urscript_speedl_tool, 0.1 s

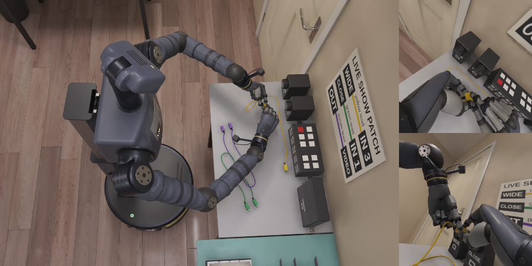R 338 1388 686, 23 43 87, 30 -88 36, 0, tips 16 35 124, 16 57 126, 6 45 63, -10 43 56, -22 42 51. L 328 1390 703, 39 59 -71, -54 -48 -70, 5, tips 15 -33 124, 15 -62 126, 6 -44 72, -10 -40 64, -21 -40 57. Base. Camera 2322, 3 93 38, 100 -3 0

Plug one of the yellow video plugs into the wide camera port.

speedl(in_tool([0.000, 0.000, 0.000, 0.00, 0.00, 0.00]), a=5) # right
rq_move(255) # right
set_thumb([-0.006, -0.027, 0.010]) # right
set_index([-0.002, 0.024, 0.012]) # right
set_middle([0.000, 0.000, 0.000]) # right
set_ring([0.000, 0.000, 0.000]) # right
set_little([0.000, 0.000, 0.000]) # right
speedl(in_tool([0.000, 0.000, 0.000, 0.00, 0.00, 0.00]), a=5) # left
rq_move(255) # left
set_thumb([0.001, -0.023, -0.011]) # left
set_index([0.008, 0.031, -0.020]) # left
set_middle([0.000, -0.001, -0.009]) # left
set_ring([0.000, 0.000, -0.012]) # left
set_little([0.000, 0.000, 0.000]) # left
set_base([0.000, 0.000, 0.00])
